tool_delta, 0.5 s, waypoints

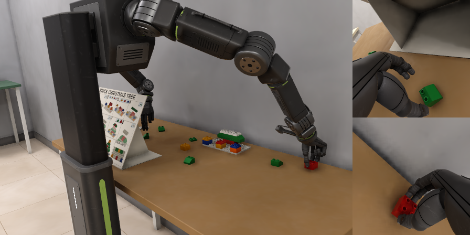R 433 483 1096, 0 100 0, 78 0 63, 26, tips 13 18 105, 19 56 105, 5 56 105, -8 34 51, -17 33 46. L -186 445 1580, 0 100 0, -6 0 100, 56, tips 12 -5 104, 20 -74 105, 6 -74 106, -9 -34 56, -18 -33 50. Base. Camera 506, -2 25 97, 100 8 0

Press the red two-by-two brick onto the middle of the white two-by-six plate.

R508500419500500510485t503526492i498486496m500487495r500501497l500501498 L500500500500500500499t500500500i500500500m500501500r500500500l500500500 B500500500
